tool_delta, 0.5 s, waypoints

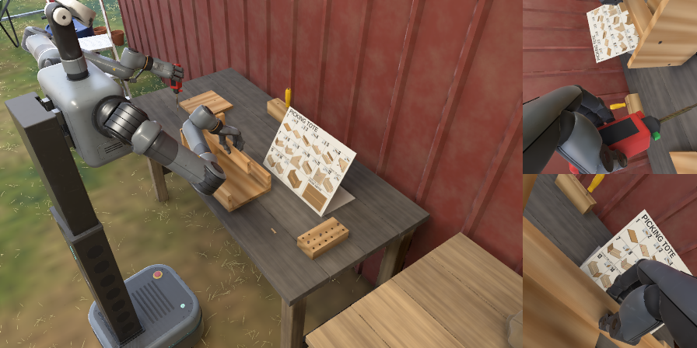R -139 1064 1383, 10 98 -14, 81 0 58, 11, tips 15 34 123, 25 61 124, 6 62 124, -14 62 121. L -405 914 1729, 31 65 70, -92 0 40, 35, tips 17 -19 124, 26 -70 124, 6 -70 124, -15 -69 121. Base. Camera 2048, -1 66 76, 100 1 0

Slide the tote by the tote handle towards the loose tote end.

R576508486499500496489t512548468i498470485m500483492r501492497 L499500500500501500485t508445472i497531487m500516494r499507499 B500500500
